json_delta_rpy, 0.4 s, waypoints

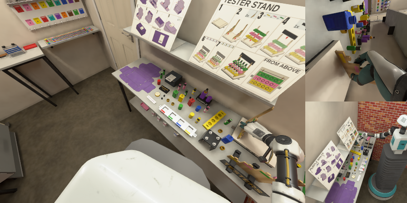R 544 -421 64, 68 -20 -71, 32 95 4, 22, tips 15 28 124, 24 65 125, 7 65 125, -10 41 60, -21 39 55. Base. Head 26 55. Camera 57 26 711, 51 25 -82, 44 -90 0

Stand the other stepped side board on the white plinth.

{"arm": {"position": {"x": -10.9, "y": 5.0, "z": 52.4}, "rotation": {"roll": -0.7, "pitch": 2.0, "yaw": -4.8}, "grip": 0.22, "thumb": {"thumb_x": 0.1, "thumb_y": 0.0, "thumb_z": 0.6}, "index": {"index_x": 0.5, "index_y": 0.7, "index_z": 0.1}, "middle": {"middle_x": -0.5, "middle_y": 0.0, "middle_z": 0.4}, "ring": {"ring_x": 0.1, "ring_y": -1.5, "ring_z": 5.7}, "little": {"little_x": 0.0, "little_y": 0.7, "little_z": 4.4}}, "base": {"forward": 0.0, "left": 0.1, "turn_left": 0.0}}
